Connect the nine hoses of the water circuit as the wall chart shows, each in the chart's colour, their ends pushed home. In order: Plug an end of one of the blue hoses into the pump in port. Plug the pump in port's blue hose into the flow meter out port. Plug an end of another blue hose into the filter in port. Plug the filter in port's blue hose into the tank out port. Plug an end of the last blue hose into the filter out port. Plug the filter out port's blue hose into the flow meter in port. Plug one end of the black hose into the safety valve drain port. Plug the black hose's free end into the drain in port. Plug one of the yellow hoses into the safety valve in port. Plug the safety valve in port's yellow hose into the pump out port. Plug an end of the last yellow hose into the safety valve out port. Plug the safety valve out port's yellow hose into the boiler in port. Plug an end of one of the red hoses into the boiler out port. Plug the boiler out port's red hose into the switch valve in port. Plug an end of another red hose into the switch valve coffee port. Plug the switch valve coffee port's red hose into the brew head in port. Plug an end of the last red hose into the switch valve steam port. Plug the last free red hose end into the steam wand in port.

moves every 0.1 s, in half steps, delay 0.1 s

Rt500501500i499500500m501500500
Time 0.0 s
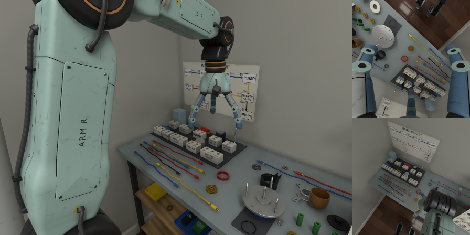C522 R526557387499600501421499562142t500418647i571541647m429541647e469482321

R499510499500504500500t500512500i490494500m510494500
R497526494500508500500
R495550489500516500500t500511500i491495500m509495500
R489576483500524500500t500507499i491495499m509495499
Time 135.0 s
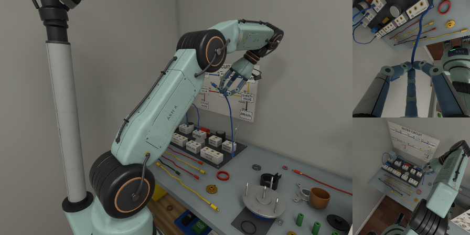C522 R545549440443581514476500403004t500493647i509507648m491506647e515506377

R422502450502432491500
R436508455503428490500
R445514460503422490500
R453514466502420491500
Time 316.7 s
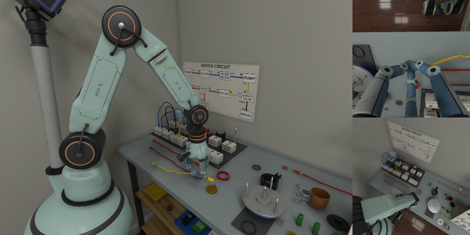C522 R515619399505599491480510597000t500492646i506500645m490505647e461488395

R469418592480494484500
R476408586480496480500
R493394568483500476500
R508380552487504475500
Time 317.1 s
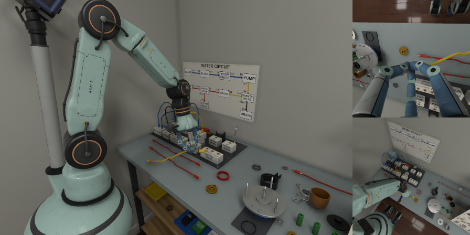C522 R509600418518595476478528594000t500492646i506500645m490505647e444483398

R520370539491510473500
R529364531495514474500
R533362526499514479500
R533366523502514484500
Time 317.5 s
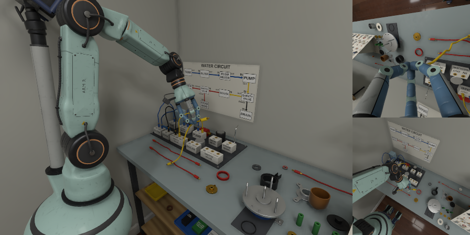C522 R514571426534588468491537593000t500492646i506500645m490505647e434480392

R522384530505510491500
R508414539506506495500
R488458551503500500500
R469498562499494502500
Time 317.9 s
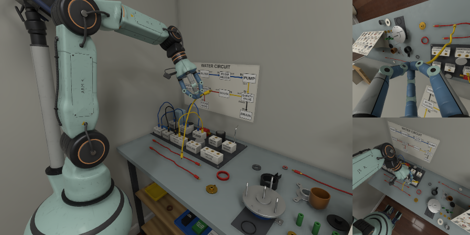C522 R517549434538587469499534594000t500492646i506500645m490505647e432479391

R453526570496488505500
R445544574495486506500
R439558574495484509500
R439568574494482511500
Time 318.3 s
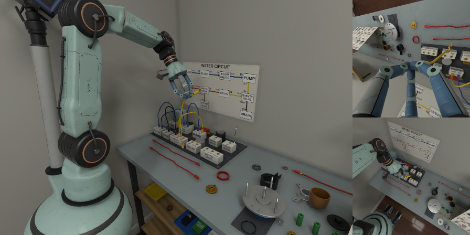C522 R507555449538587469490537592000t500492646i506500645m490505647e435480396

R444568568494482508500
R455566561495484506500
R469562549495486506500
R486562535496490505500
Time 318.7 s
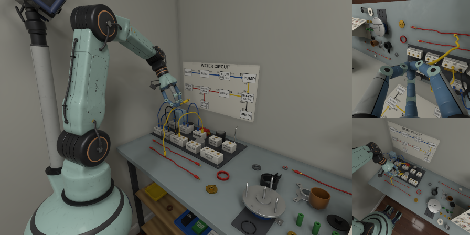C522 R495570463537588470476540588000t500492646i506500645m490505647e438483406

R514554511499494504500
R540546491500496503500
R560548478502498507500
R572550473503500512500
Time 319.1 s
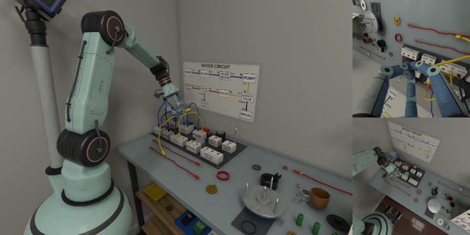C522 R500581464536588470472541587000t500492646i506500645m490505647e442486413

R576558471507502521500
R577566473512502527500
R578572475517502531500
R580574476521502529500
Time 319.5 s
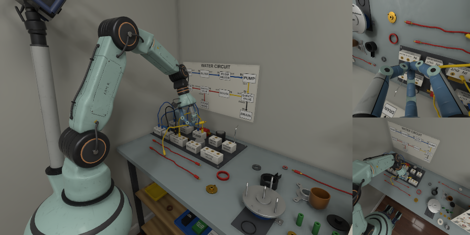C522 R516595459520595476467530589000t500492646i506500645m490505647e452491416

R580574476524500524500
R578576475525498520500
R574572474523498513500
R568568474518500509500
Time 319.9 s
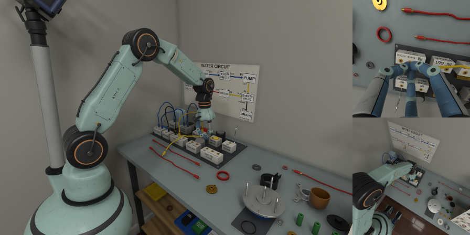C522 R533612454502600493463508593000t500492646i506500645m490505647e469500417

R561562474510500503500
R554556476
R542548482
R531542486501500498500
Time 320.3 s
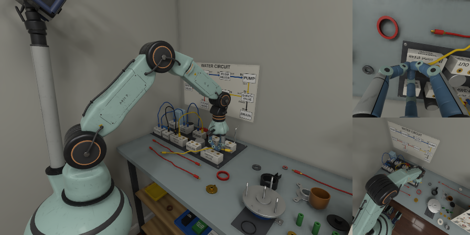C522 R546625448500600499463501593000t500492646i506500645m490505647e481510416

R517530491
R508518496t500521487i476489481m528484479
R503508500t500514491i483493487m520488485
Rt500499497i499502497m505497495
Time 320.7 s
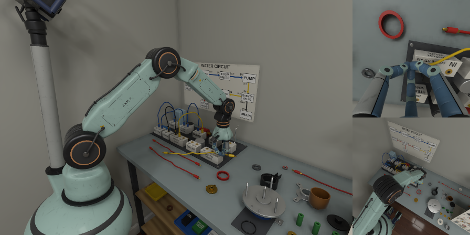C522 R549631447500600500463500593000t500492646i506500645m490505647e486515416

Rt500489500i510509501m494504499
Rt500487501i512510502m492505500
Rt500488502i513512503m491504500
Rt500495501i507506502m495502501
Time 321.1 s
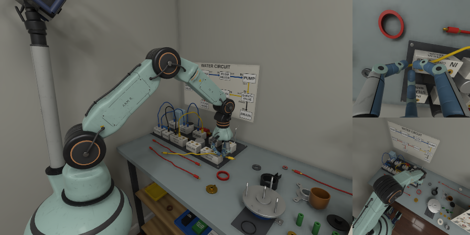C522 R549631447500600500463500593018t500482646i514507646m486509646e486515416

Rt500499500i502501500
R500496500t500501500i499499500
R500478500m501500500
R504460501t500501500
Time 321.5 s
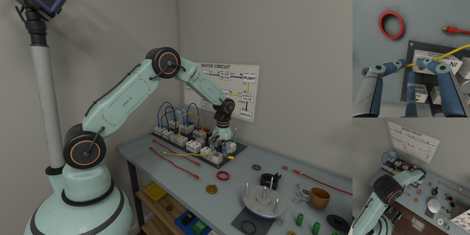C522 R549630447500600500463500593026t500479647i518511647m482510647e486515416

R527448508
R547446514
R537466511
hold
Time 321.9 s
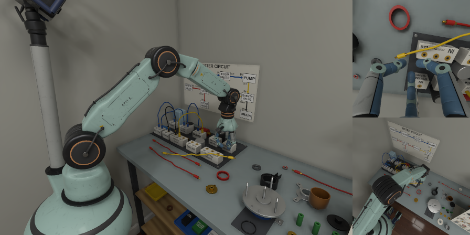C522 R556619449500600500463500593024t500480647i517510647m483510647e486514415

R500500500
hold
hold
R500502500489500494500
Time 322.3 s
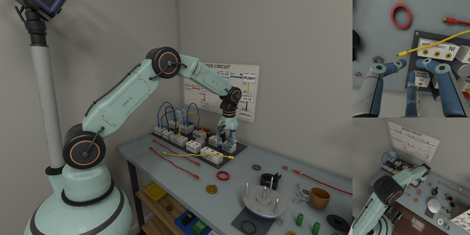C522 R556619449500600500463500593024t500480647i517510647m483510647e486515416

R498504499477498487500
R497510498462496478500
R497514495450494466500
R497514495446488455500
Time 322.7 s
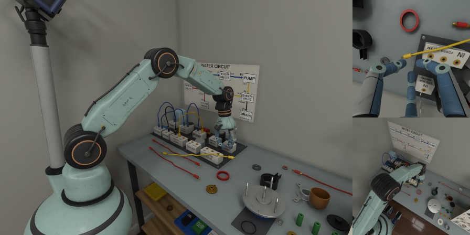C522 R556620447512597479463524590024t500480647i517510647m483510647e484515420

R497514495449482448500
R498516493456476446500
R497516490463470446500
R497516490475464450500
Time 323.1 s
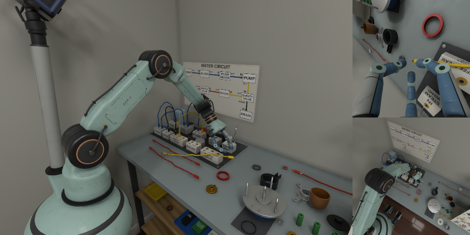C522 R556623445550573453469566569024t500480647i517510647m483510647e478517430

R496518489486458456500
R495518486499456466500
R497516488511456473500
R498516486519458482500
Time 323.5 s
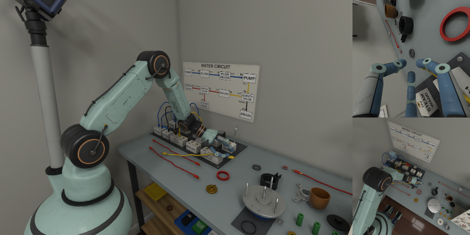C522 R557626442581550469472579555024t500480647i517510647m483510647e476517433

R497518488526464490500
R497522498525472497500
R497524508520482500500
R499522512510490500500
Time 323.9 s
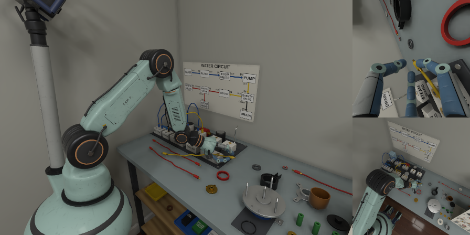C522 R556630441588547497464571560024t500480647i517510647m483510647e480516428

R500516510
R501508506
R500502503
hold
